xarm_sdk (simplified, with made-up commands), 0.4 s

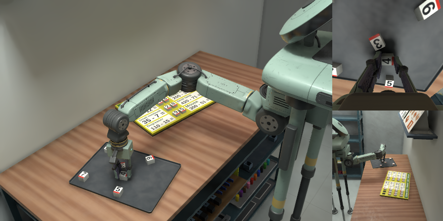R 610 423 35, 0 0 -100, -89 -46 0, 30. Base. Camera -209 1060 1025, 55 -61 -57, -75 -65 -4
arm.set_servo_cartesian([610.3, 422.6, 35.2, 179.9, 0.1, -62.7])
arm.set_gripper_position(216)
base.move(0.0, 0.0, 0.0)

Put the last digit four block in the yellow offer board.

arm.set_servo_cartesian([612.6, 396.8, 87.3, 180.0, 0.1, -64.4])
arm.set_gripper_position(175)
base.move(-0.2, -0.1, 0.0)
